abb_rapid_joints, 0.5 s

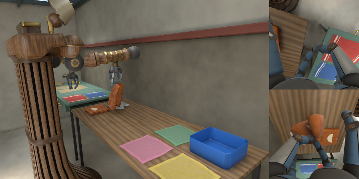R joints 17 96 -92 99 97 -86 -47, 613 83 325, -2 3 -100, -62 78 4, 0, tips 0 -11 177, 116 0 177, 0 7 174, -116 0 177. L joints 105 108 -111 120 96 -63 -23, 382 639 239, 0 0 -100, -83 56 0, 16, tips 0 18 179, 146 0 157, 0 -18 179, -146 0 158. Torso joints 382. Base. Camera -379 -1419 649, 62 75 -22, 77 -64 -4
T_ROB_R: MoveAbsJ [16.9,95.6,-91.7,99.1,96.8,-85.6,-46.7], vmax, fine, tool0;
T_ROB_R: g_MoveTo 0.0;
T_ROB_R: Set_thumb [0.0,-11.3,177.1];
T_ROB_R: Set_index [115.9,-0.1,177.1];
T_ROB_R: Set_middle [-0.3,7.4,174.4];
T_ROB_R: Set_ring [-115.7,0.0,176.6];
T_ROB_L: MoveAbsJ [104.7,108.3,-111.3,120.3,96.4,-62.5,-23.2], vmax, fine, tool0;
T_ROB_L: g_MoveTo 15.9;
T_ROB_L: Set_thumb [0.0,17.7,178.8];
T_ROB_L: Set_index [146.4,0.0,157.2];
T_ROB_L: Set_middle [0.0,-17.8,178.9];
T_ROB_L: Set_ring [-146.0,0.0,157.5];
Set_torso [382.2];
Set_base [0.0,0.0,0.0];

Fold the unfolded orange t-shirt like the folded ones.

T_ROB_R: MoveAbsJ [9.9,96.9,-91.9,92.3,97.2,-87.5,-59.5], vmax, fine, tool0;
T_ROB_R: Set_thumb [0.0,5.5,166.2];
T_ROB_R: Set_index [115.9,-0.1,177.3];
T_ROB_R: Set_middle [-0.3,-12.5,160.4];
T_ROB_R: Set_ring [-115.8,0.0,176.5];
T_ROB_L: MoveAbsJ [104.9,108.7,-110.8,120.4,96.9,-62.8,-23.4], vmax, fine, tool0;
T_ROB_L: g_MoveTo 15.8;
T_ROB_L: Set_thumb [0.0,17.9,178.9];
T_ROB_L: Set_index [146.5,0.0,157.4];
T_ROB_L: Set_middle [0.0,-17.7,179.2];
T_ROB_L: Set_ring [-146.1,0.0,157.3];
Set_torso [377.3];
